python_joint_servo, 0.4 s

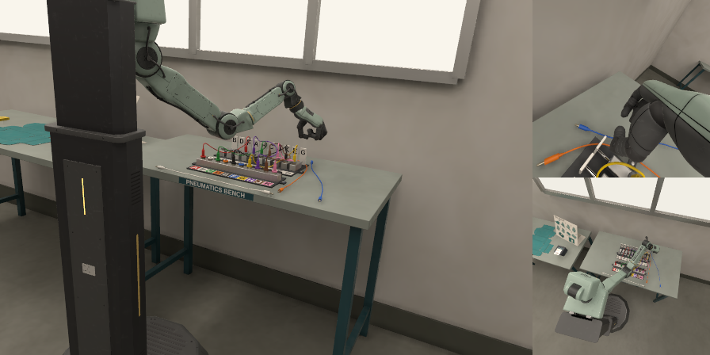R joints 28 49 69 -22 -84 55, 750 -413 990, 24 4 -97, 14 -99 0, 11, tips 22 35 128, 23 78 131, 8 52 90, -13 48 79. Torso joints 608. Base. Camera -1062 -837 1400, 90 31 -31, 34 -94 7
arm.servo_j([0.481, 0.853, 1.198, -0.386, -1.475, 0.957])
arm.gripper.move(0.011)
arm.move_thumb(0.022, 0.035, 0.128)
arm.move_index(0.023, 0.078, 0.131)
arm.move_middle(0.008, 0.052, 0.090)
arm.move_ring(-0.013, 0.048, 0.079)
torso.move(0.608)
base.move(0.000, 0.000, 0.000)

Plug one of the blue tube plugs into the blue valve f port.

arm.servo_j([0.483, 0.847, 1.217, -0.383, -1.484, 0.952])
arm.gripper.move(0.012)
arm.move_thumb(0.022, 0.034, 0.128)
arm.move_index(0.023, 0.078, 0.130)
arm.move_middle(0.008, 0.052, 0.089)
arm.move_ring(-0.013, 0.049, 0.079)
base.move(0.055, 0.000, 0.000)
